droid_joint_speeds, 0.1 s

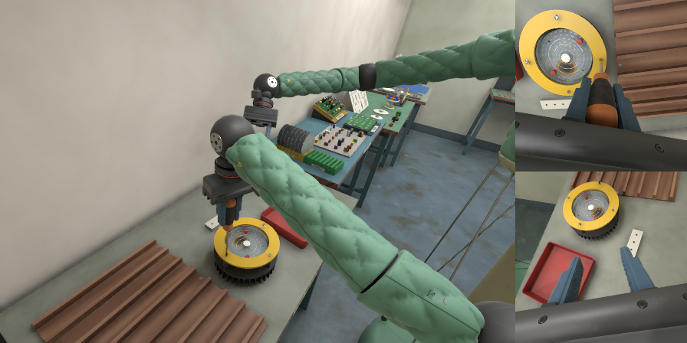R joints 54 51 -61 92 -75 62 121, 833 -241 266, 8 70 -71, 99 -10 0, 50. L joints 52 19 -50 81 48 -105 170, 884 73 221, 0 1 -100, 79 61 1, 27. Torso joints 885. Base. Camera 841 551 658, -2 -85 -53, -100 -3 9

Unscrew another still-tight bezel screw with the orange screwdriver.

[0.00, 0.00, 0.00, 0.00, 0.00, 0.00, 0.00, 0.55, 0.11, 0.09, -0.17, 0.03, 0.21, 0.08, -0.92, 1.00, 0.003, 0.000, 0.000, 0.00]
